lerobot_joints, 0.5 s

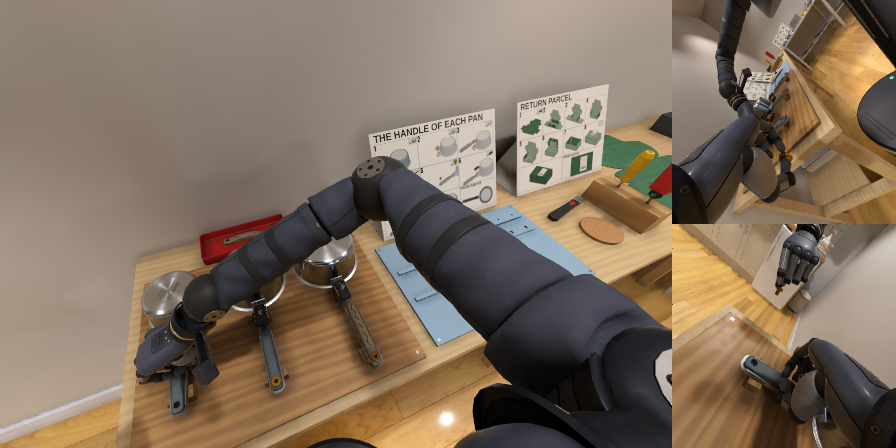R joints 83 2 -114 91 75 -25 8, 394 182 826, 2 7 -100, 1 100 7, 0, tips 17 39 105, 19 54 107, 7 43 74, -10 41 66, -21 39 60. L joints -49 58 34 112 122 -70 -108, 300 359 857, 29 -29 -91, 1 95 -30, 5, tips 18 -32 107, 18 -60 108, 7 -45 63, -10 -42 56, -22 -42 50. Torso joints 689. Base. Head -23 46. Camera 123 -32 1402, 64 -27 -72, -39 -92 0
{"right_j1.pos": 83.3, "right_j2.pos": 2.0, "right_j3.pos": -114.5, "right_j4.pos": 91.3, "right_j5.pos": 75.2, "right_j6.pos": -24.6, "right_j7.pos": 7.9, "right_grip.pos": 0, "right_thumb_x.pos": 17.1, "right_thumb_y.pos": 39.4, "right_thumb_z.pos": 104.6, "right_index_x.pos": 19.0, "right_index_y.pos": 54.2, "right_index_z.pos": 106.6, "right_middle_x.pos": 6.5, "right_middle_y.pos": 43.4, "right_middle_z.pos": 74.0, "right_ring_x.pos": -9.8, "right_ring_y.pos": 40.6, "right_ring_z.pos": 65.9, "right_little_x.pos": -21.3, "right_little_y.pos": 39.1, "right_little_z.pos": 59.6, "left_j1.pos": -49.1, "left_j2.pos": 57.9, "left_j3.pos": 33.8, "left_j4.pos": 111.7, "left_j5.pos": 121.6, "left_j6.pos": -69.8, "left_j7.pos": -108.2, "left_grip.pos": 5, "left_thumb_x.pos": 17.5, "left_thumb_y.pos": -32.4, "left_thumb_z.pos": 107.0, "left_index_x.pos": 18.1, "left_index_y.pos": -59.6, "left_index_z.pos": 108.2, "left_middle_x.pos": 6.5, "left_middle_y.pos": -45.0, "left_middle_z.pos": 62.7, "left_ring_x.pos": -9.7, "left_ring_y.pos": -42.5, "left_ring_z.pos": 55.7, "left_little_x.pos": -22.1, "left_little_y.pos": -42.0, "left_little_z.pos": 50.5, "t1.pos": 689.2, "forward.pos": 0.0, "left.pos": 0.0, "turn_left.pos": 0.0, "pan.pos": -22.9, "tilt.pos": 45.8}

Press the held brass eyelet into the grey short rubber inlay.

{"right_j1.pos": 88.2, "right_j2.pos": 9.8, "right_j3.pos": -112.7, "right_j4.pos": 100.9, "right_j5.pos": 79.6, "right_j6.pos": -26.9, "right_j7.pos": 6.5, "right_grip.pos": 0, "right_thumb_x.pos": 17.5, "right_thumb_y.pos": 37.2, "right_thumb_z.pos": 105.9, "right_index_x.pos": 18.4, "right_index_y.pos": 56.7, "right_index_z.pos": 108.2, "right_middle_x.pos": 6.5, "right_middle_y.pos": 43.5, "right_middle_z.pos": 73.5, "right_ring_x.pos": -9.8, "right_ring_y.pos": 40.6, "right_ring_z.pos": 66.0, "right_little_x.pos": -21.1, "right_little_y.pos": 39.1, "right_little_z.pos": 59.6, "left_j1.pos": -38.0, "left_j2.pos": 76.3, "left_j3.pos": 12.0, "left_j4.pos": 124.9, "left_j5.pos": 112.4, "left_j6.pos": -46.8, "left_j7.pos": -86.3, "left_grip.pos": 0, "left_thumb_x.pos": 17.5, "left_thumb_y.pos": -44.4, "left_thumb_z.pos": 100.0, "left_index_x.pos": 20.1, "left_index_y.pos": -48.1, "left_index_z.pos": 101.0, "left_middle_x.pos": 6.5, "left_middle_y.pos": -45.0, "left_middle_z.pos": 62.6, "left_ring_x.pos": -9.8, "left_ring_y.pos": -42.6, "left_ring_z.pos": 55.5, "left_little_x.pos": -21.8, "left_little_y.pos": -42.0, "left_little_z.pos": 50.4, "t1.pos": 688.0, "forward.pos": 0.0, "left.pos": 0.0, "turn_left.pos": 0.0, "pan.pos": -23.0, "tilt.pos": 45.7}
